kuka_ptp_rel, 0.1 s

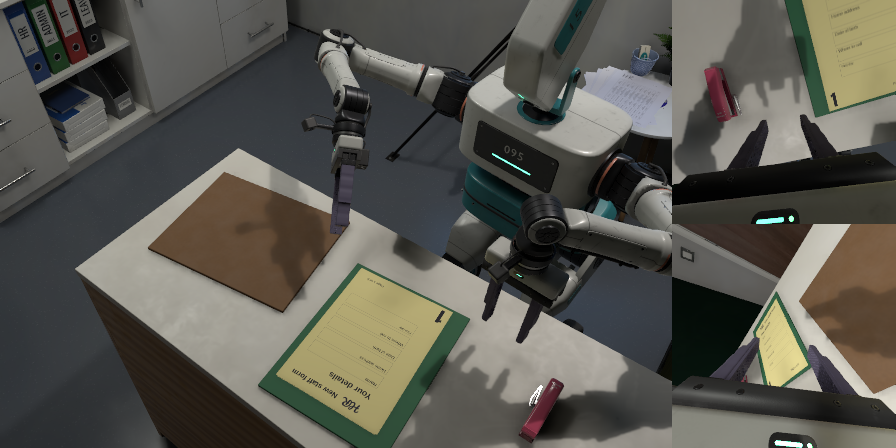R joints 118 60 -97 116 -91 46 104, 552 -132 117, 66 51 -54, -30 -48 -82, 90. L joints 118 41 -91 87 -73 105 -129, 489 228 78, 7 0 -100, 5 -100 0, 60. Torso joints 97. Base. Camera 1146 480 1026, -47 -50 -73, -71 70 -1

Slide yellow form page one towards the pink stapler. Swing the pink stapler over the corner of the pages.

R: PTP_REL {A1 0.03, A2 -2.47, A3 0.06, A4 -1.48, A5 -0.27, A6 0.77, A7 -2.66}
